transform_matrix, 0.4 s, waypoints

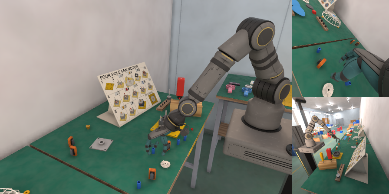R 396 316 88, -6 11 -99, 93 36 -2, 25, tips 13 13 105, 13 66 106, 5 37 62. Base. Camera 150 857 577, 44 -81 -40, -88 -48 1
matrix: -0.358 0.932 -0.058 0.396 0.926 0.362 0.107 0.316 0.121 -0.016 -0.993 0.088; gripper: 0.025; thumb: 0.013 0.013 0.105; index: 0.013 0.066 0.106; middle: 0.005 0.037 0.062
base: 0.000 0.000 0.000

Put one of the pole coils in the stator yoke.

matrix: -0.371 0.928 -0.041 0.383 0.921 0.373 0.116 0.334 0.123 0.005 -0.992 0.088; thumb: 0.013 0.014 0.104; index: 0.013 0.066 0.105; middle: 0.006 0.037 0.062
